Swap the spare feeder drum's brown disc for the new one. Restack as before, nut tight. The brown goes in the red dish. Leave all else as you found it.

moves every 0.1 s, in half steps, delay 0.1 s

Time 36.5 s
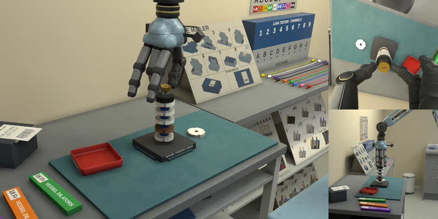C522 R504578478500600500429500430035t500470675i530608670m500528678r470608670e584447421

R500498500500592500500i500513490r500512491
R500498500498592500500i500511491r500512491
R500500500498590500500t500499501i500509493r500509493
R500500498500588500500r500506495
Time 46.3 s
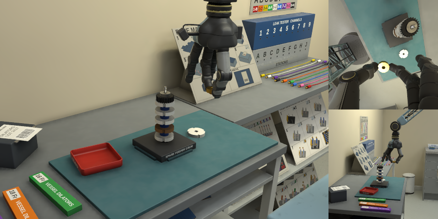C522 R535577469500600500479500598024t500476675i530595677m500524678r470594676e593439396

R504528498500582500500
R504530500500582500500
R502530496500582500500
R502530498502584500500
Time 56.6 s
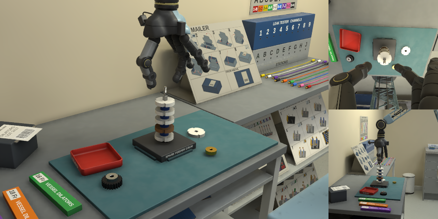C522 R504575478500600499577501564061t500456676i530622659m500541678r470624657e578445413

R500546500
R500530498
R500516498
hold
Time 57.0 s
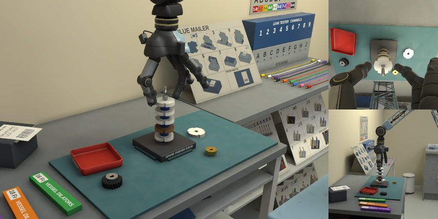C522 R504586478500600500577500564061t500456676i530622659m500541678r470624657e575448418

hold
hold
R500502500t500503500i500503497m500496500
R502504500t500507500m500493500
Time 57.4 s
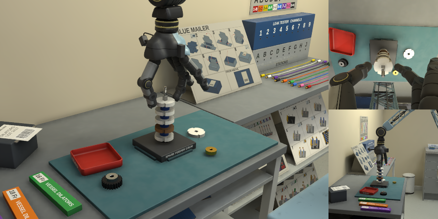C522 R504587478500600500577500564061t500456676i530622659m500541678r470624657e574448418

Rt500510500m500490500
Rt500504500i500503497m500499500
Rt500504499i500502498m500493498r500498502
R500498502t500509497i500499501m500483495r500495505
R500482502t500515496i500495504m500475492r500493506
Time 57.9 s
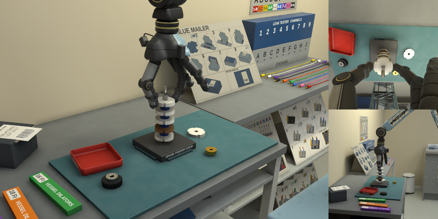C522 R504587478500600500577500564050t500462676i530621661m500535678r470624658e574448418

R500462500i500492506m500477493r500492506
R500444498t500516496i500492506m500476493r500492506
R504438498i500492506r500492506
R525444494i500492505r500492505
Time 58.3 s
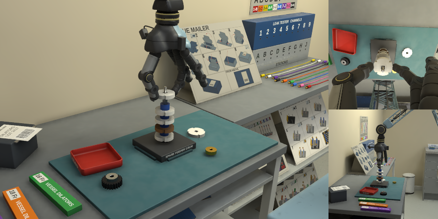C522 R504579478500600500577500564048t500462675i530613667m500534677r470614665e577446413

R547460486i500494504r500492505
R574492479i500498501r500492505
R591526474i500496502r500492505
R595548475i500497502r500492504
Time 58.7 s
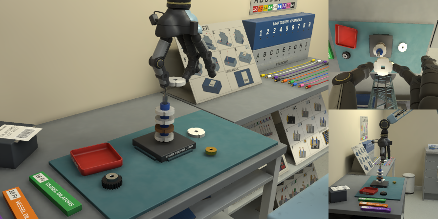C522 R516574475500600500577500564048t500462675i530606671m500534677r470605672e585441404

R589558476i500496502
R574568479
R558574483r500496502
R535570489i500497501
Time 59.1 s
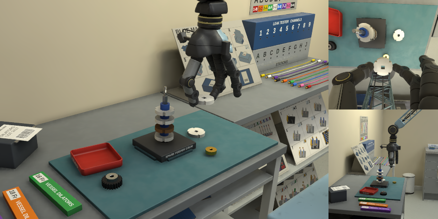C522 R531585470499600500577500564048t500462675i530602673m500534677r470598675e588441402

R516560495
R506546499i500496502e493512533
R502530500i500496502m500477494
R502514498
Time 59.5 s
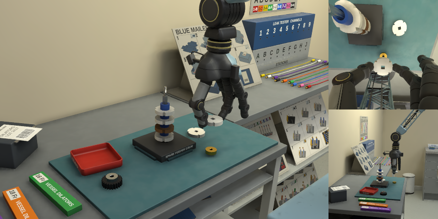C522 R536598469500600500577500564048t500462675i530598675m500534677r470594677e586443410

hold
hold
hold
R500518500
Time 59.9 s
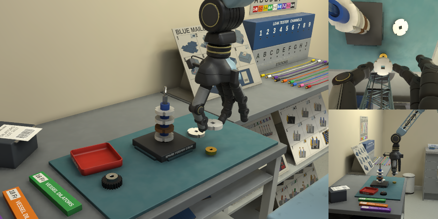C522 R536599468500600500577500564048t500463675i530596676m500534678r470594677e586443410

R500538500
R500554500
R500558500
R500552500
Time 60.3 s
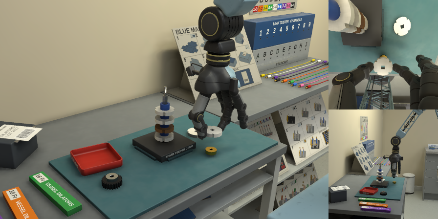C522 R536608468500600500577500564048t500463675i530596676m500534678r470594677e582447418

R500544500
R500532498
R500520498
R502510500
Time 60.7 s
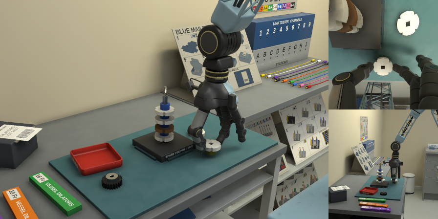C522 R536616468500600500577500564048t500463675i530596676m500534678r470594677e579449423

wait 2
R500500500t500508498m500488497
R500498500t500499500m500499500
Rm500501500
hold
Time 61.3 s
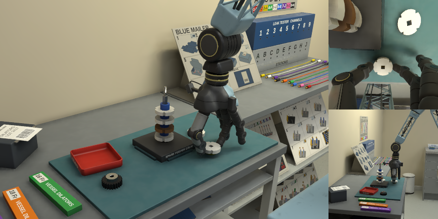C522 R536617468500600500577500564051t500461675i530596676m500536678r470594677e578450423

R500498500t500499500
R500494500m500501500
R500478500t500496500m500503500
R500460500t500496500
R494436501t500497500i500507497m500503500r500507497
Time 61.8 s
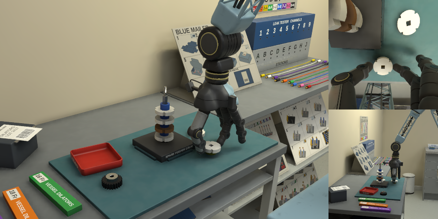C522 R536615468500600500577500564054t500460675i530596676m500537678r470594677e579449422

R484420505t500499500i500517490r500517491
R461418510i500521487m500502500r500523486
R438426518i500519487r500519487
R422438523i500513490r500512491
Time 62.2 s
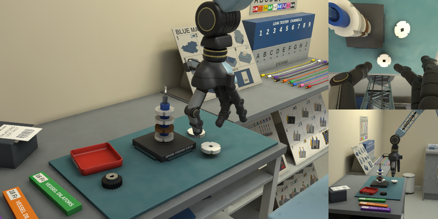C522 R531598470500600500577500564059t500457675i530613666m500540678r470613667e583444411

R415448524i500507494r500508493e483506514
R415458524i500503497
R421468525i500505496r500503497
R434482520r500502498
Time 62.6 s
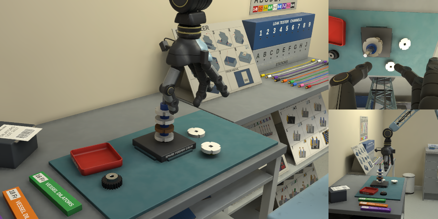C522 R514587475500600500577500564060t500457675i530620661m500540678r470623658e578446414

R449496513
R467508509i500501499
R484516505
R494510501
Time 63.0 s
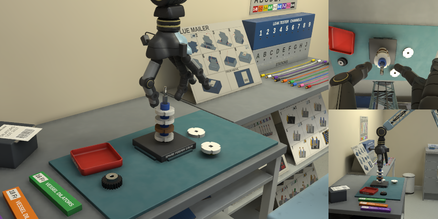C522 R504587478501600500577500564060t500457675i530625657m500540678r470624657e574448418

hold
R500500500
hold
Rt500501500m500499500
R502502500t500505500m500495500
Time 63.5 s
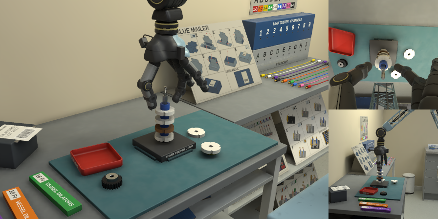C522 R504588478500600500577500564060t500457675i530625657m500540678r470624657e574448419

R502504500t500508500m500492500
R502504500t500511500m500489500
Rt500511500m500488500
R502502500t500511500m500488500
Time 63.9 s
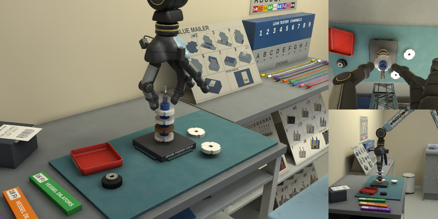C522 R504589478500600500577500564043t500465675i530625657m500531678r470624657e574449419

Rt500501500m500499500
R500506500t500504499i500498502m500494498r500498502
R500508500t500500501i500500499m500499500r500501500
Rt500504500m500496500
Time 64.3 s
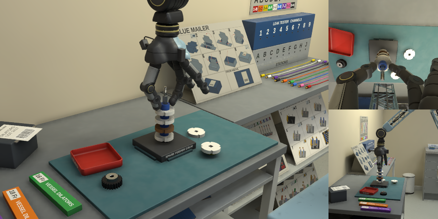C522 R504590478500600500577500564028t500472675i530624658m500523677r470624657e573449419

Ri500501499m500498501
Rt500505500
Rt500503499i500503497m500495498r500500499
Rt500507498i500499501m500488496r500497502
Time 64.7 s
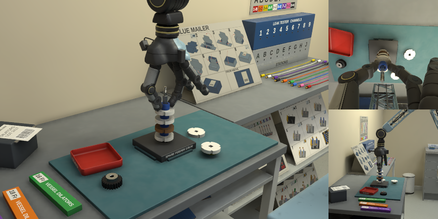C522 R504590478500600500577500564024t500474676i530622659m500522678r470623659e573449420

Rt500510496i500494505m500483493r500494505
Rt500511496i500492506m500485494r500493505
R500502500i500491507m500485495r500494504
Ri500492506r500496503
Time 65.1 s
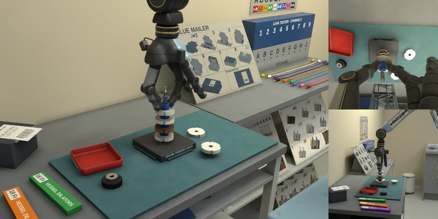C522 R504590478500600500577500564021t500475675i530614666m500519677r470609669e573449420

Ri500492505r500499500
R502496500i500496502
R502480500
R502460500i500495503r500495503
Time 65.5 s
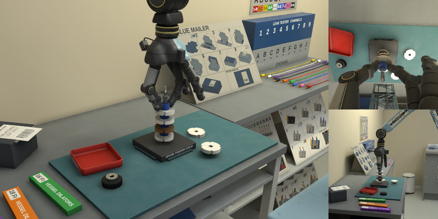C522 R504590478500600500577500564021t500475675i530607671m500519677r470607670e573449419

R500442500i500493504r500492505
R500434500
R500432498
R501438490t500511497i500497501r500499500
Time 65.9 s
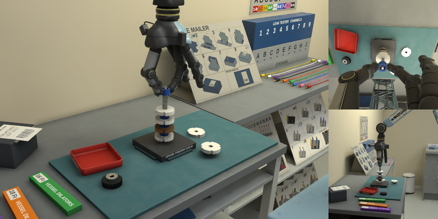C522 R504578478500600500577500564020t500475675i530601674m500519677r470601674e577446414

R502474460
R502516430i500497501r500499500
R502556418i500496502r500497501
R501574420
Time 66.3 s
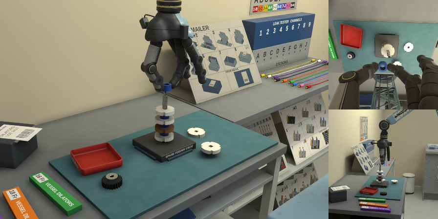C522 R505575468500600500577500564020t500476675i530598675m500520677r470599674e580443407

R503586426r500496501e488504505
R505588428e483508512
R504588430
R502590432
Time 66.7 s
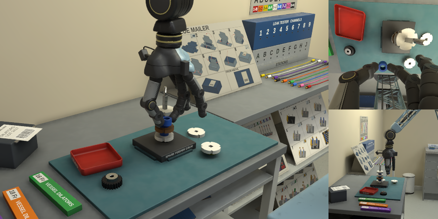C522 R505596451500600500577500564020t500476675i530595677m500520678r470595676e575445408

R502588436
R503582442
R502570454
R501560466
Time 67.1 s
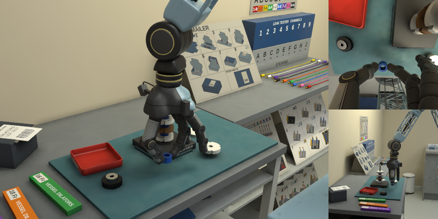C522 R506613439500600500577500564020t500476675i530595677m500520678r470595676e566448412

R502544480
R501528490
R500514496
hold
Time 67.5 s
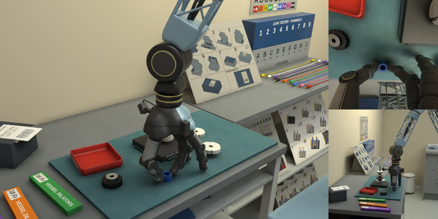C522 R506619436500600500577500564020t500476675i530595677m500520678r470595676e561451414

hold
R502502500t500505498m500492497
R502500500t500501500m500499500
Rt500499500m500501500
R500500500
Rt500499500m500501500
R500494502t500498500i500502499m500502500r500502499
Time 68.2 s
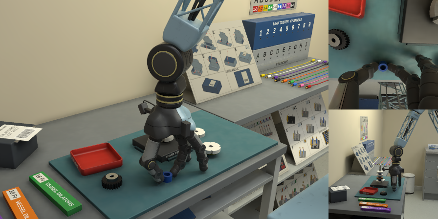C522 R506619436500600500577500564023t500475675i530595677m500521678r470595676e561451413

R500478502t500494500i500504498m500506500r500504498
R500456500t500490500i500516491m500511500r500516492
R502428502t500488500i500519489m500512500r500520489
R499406508t500488500i500518488m500512500r500516490e564466458
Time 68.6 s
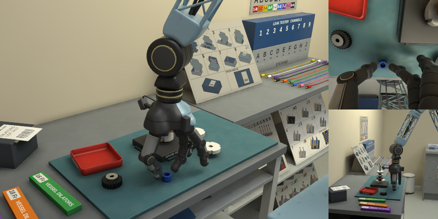C522 R506613436500600500577500564037t500468676i530604672m500529678r470604671e567447409

R501396516t500489500i500515489m500510500r500514490e566468456
R499396528t500493500i500511492m500507500r500510492e558474457
R498400542i500507494r500508494
R497406556
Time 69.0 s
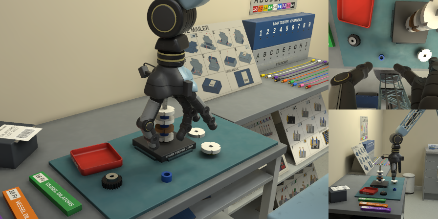C522 R506592440500600501577500564060t500457676i530623658m500540678r470621660e580441399

R497420574i500502498r500502498
R494432588
R495448598i500505496
R494462604i500505496r500504496
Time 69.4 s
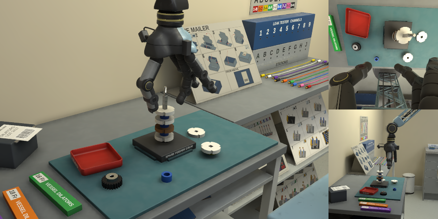C522 R505575456500600500577500564061t500456676i530622660m500541678r470622660e582441401

R494488604i500502498r500505496
R495518596
R498556564i500501499r500503497
R499580528
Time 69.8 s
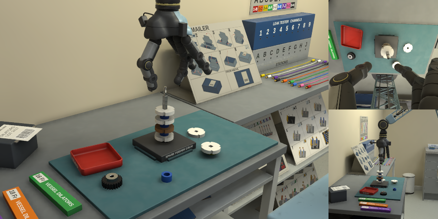C522 R504574474500600499577500564061t500456676i530623659m500541678r470624657e578444410

R500580504
R498566498
R500548498e490512523
R500532500
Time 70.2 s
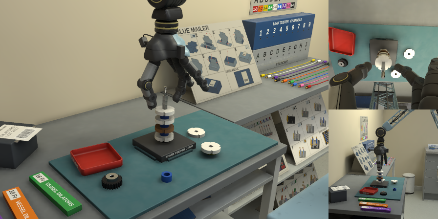C522 R504590478500600499577500564061t500456676i530623658m500541678r470625656e572449420

R502514500
hold
hold
R500500500
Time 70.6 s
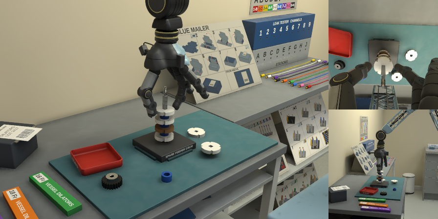C522 R504593478500600500577500564061t500456676i530623658m500541678r470625656e572450421

R500502500t500501500m500499500
R500504500t500505500m500495500
R502506500t500508500m500492500
Rt500511500m500489500
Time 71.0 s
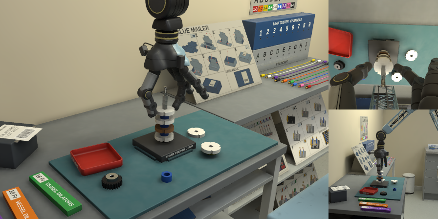C522 R504594478500600500577500564054t500460676i530623658m500537678r470625656e572450421

Rt500502500i500501499m500497500r500499501
Rt500506499i500499501m500489498r500495504
R500498500t500511497i500495504m500480494r500493506
R500482500t500515496i500492507m500476493r500493506
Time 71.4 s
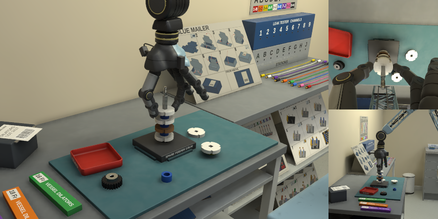C522 R504594478500600500577500564049t500462676i530621660m500534678r470621660e572450421

R500464500i500491507m500478493r500492506
R502448500t500517496i500492506m500476493r500492506
R500442500i500492506r500492506
R500440500i500493505r500492505
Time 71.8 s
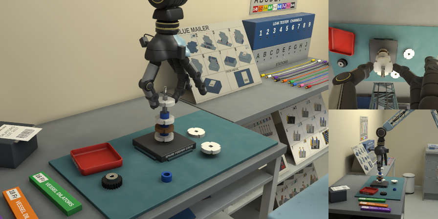C522 R504585478500600500577500564048t500463676i530611668m500534678r470612667e575447417

R500438498t500516496r500492505
R502444482i500499501r500492505
R501454464r500492505
R502484434
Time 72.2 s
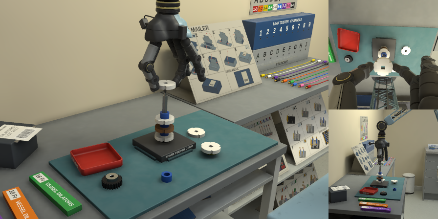C522 R504573474500600500577500564048t500463676i530607671m500534678r470603673e579444409

R502512412
R503532402
R503540404
R502548408
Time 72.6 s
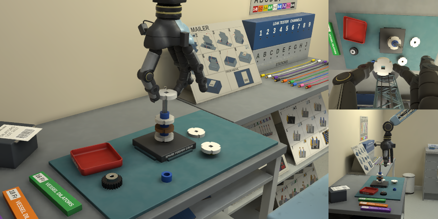C522 R505578455500600500577500564048t500463676i530607671m500534678r470599675e581441400

R502554414
R503558426
R504560440
R502558458
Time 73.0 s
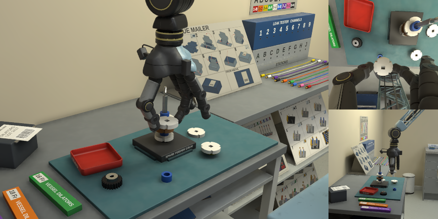C522 R505590439500600500577500564048t500463676i530607671m500534678r470599675e579441399

R500552474
R499540488
R500526496e490508519
R502512498
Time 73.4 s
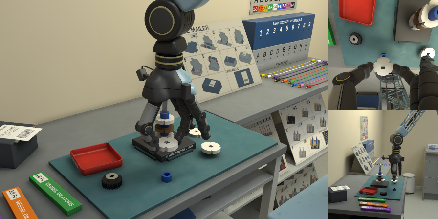C522 R505599436500600500577500564048t500463676i530607671m500534678r470599675e575443401

hold
hold
hold
R500518502
